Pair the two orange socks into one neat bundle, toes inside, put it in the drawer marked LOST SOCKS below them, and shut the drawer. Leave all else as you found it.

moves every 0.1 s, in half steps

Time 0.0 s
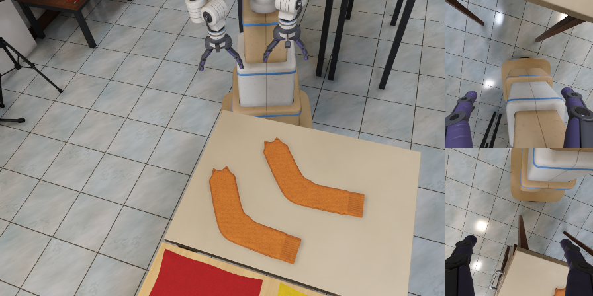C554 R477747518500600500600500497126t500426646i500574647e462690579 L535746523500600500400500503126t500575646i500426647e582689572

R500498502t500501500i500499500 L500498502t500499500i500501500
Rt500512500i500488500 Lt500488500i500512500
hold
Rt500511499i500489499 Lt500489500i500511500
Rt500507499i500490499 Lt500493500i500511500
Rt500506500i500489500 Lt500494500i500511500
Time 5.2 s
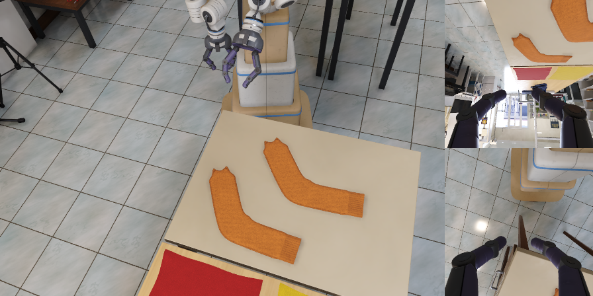C554 R477747518500600500600500497037t500473646i500526647e462690580 L492707459466561429588496454038t500528646i500473647e574658526

L498448441442596403500e493426461
L510446438441592399500e491422463
L520446440445582402500e491424471
L532442437447578402500e490424476
L540436437450570405500e491426481
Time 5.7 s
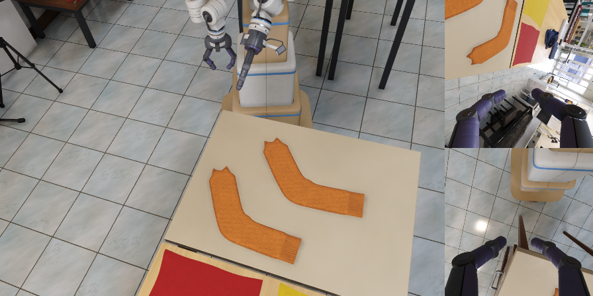C554 R477747518500600500600500497037t500473646i500526647e462689580 L496693441462558428495421439038t500528646i500473647e572638517

L550432436455564408500e492428485
L555428439460558411500e489434490
L558424443463552416500e492434494
Re497498495 L558420449467546422500e491438498
L559418455472540427500e491444504
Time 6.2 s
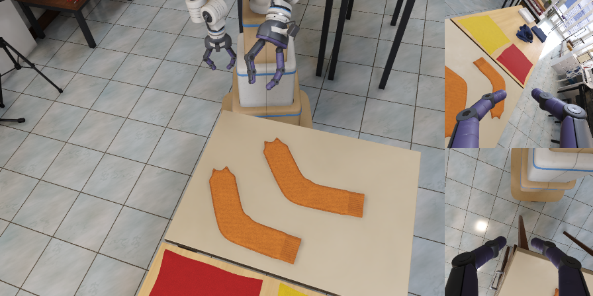C554 R477746518500600500600500497037t500473646i500526647e463690580 L511674425471558424419443487038t500528646i500473647e572620515

L557420462476534434500e491450504
L552428469480530441500e491456506
L550432476483524448500e493464506
L543438481487518456500
L536446487490514465500
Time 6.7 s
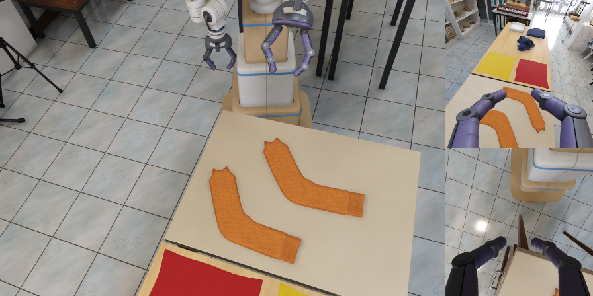C554 R477747518500600500600500497037t500473646i500526647e462690580 L523657417481558421402487514038t500528646i500473647e571608516

L527454491491512473500
L524468496493508481500
L515482501497504488500
hold
hold
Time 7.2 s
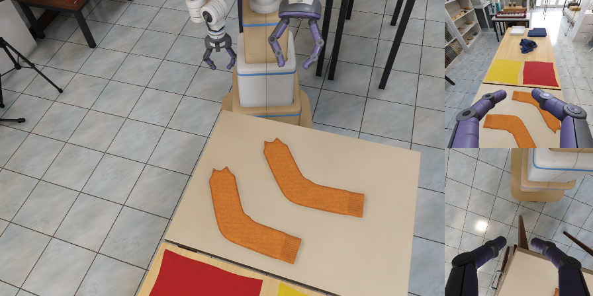C554 R477747518500600500600500497037t500473646i500526647e462690580 L527651415484558420402500520038t500528646i500473647e570604516

hold
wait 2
L504496507
hold
L504496507
hold
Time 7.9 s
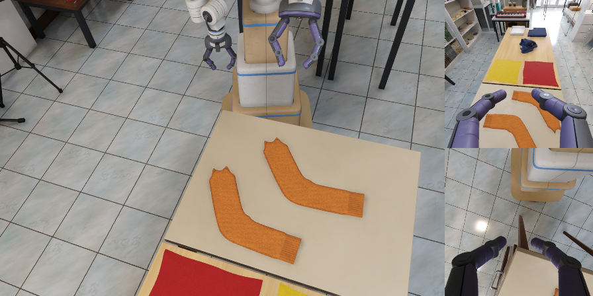C554 R477747518500600500600500497037t500473646i500526647e462690580 L527651416484558420402500520038t500528646i500473647e571603516

hold
hold
R504496499498498500500
R514492488494496499500
R526484473489490497500
R539476458485484496500
